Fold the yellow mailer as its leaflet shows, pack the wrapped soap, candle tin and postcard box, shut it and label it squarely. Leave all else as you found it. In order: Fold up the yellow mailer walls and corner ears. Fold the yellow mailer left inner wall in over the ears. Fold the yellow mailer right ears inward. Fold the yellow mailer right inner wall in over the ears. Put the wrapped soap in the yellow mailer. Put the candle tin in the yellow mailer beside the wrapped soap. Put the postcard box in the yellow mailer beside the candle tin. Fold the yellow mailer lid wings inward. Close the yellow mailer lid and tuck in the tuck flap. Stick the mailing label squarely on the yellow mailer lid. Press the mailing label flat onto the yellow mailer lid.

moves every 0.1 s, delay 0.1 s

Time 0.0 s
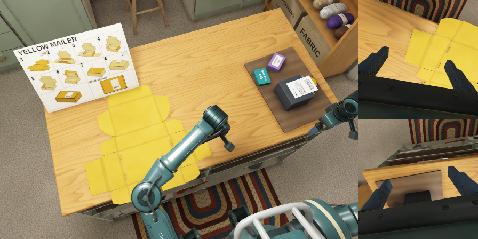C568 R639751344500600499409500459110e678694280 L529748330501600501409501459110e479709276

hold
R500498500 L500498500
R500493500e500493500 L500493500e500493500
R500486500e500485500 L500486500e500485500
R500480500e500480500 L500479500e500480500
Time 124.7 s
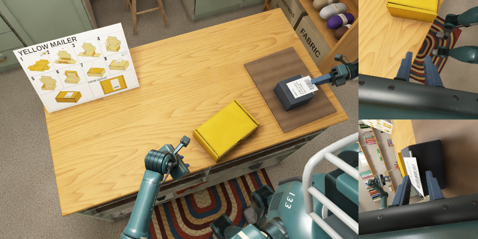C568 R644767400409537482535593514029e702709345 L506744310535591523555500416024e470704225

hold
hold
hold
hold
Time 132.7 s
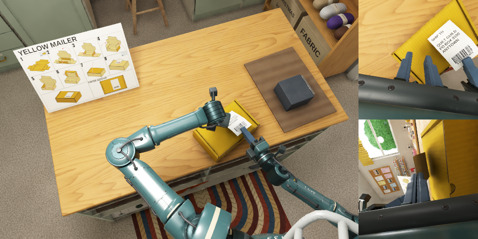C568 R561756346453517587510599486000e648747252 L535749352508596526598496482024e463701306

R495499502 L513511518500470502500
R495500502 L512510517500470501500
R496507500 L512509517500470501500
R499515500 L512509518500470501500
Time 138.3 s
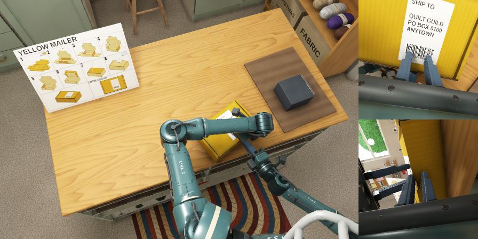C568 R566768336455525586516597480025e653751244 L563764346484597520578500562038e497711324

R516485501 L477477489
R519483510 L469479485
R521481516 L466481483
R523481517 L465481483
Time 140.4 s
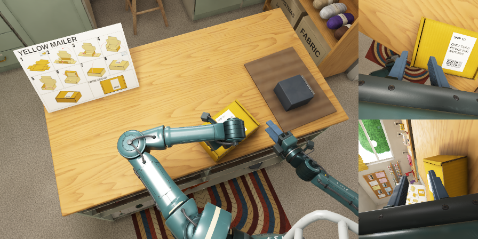C568 R585752348455525585516597480040e667733250 L533745331484597520578500562040e468703311

done
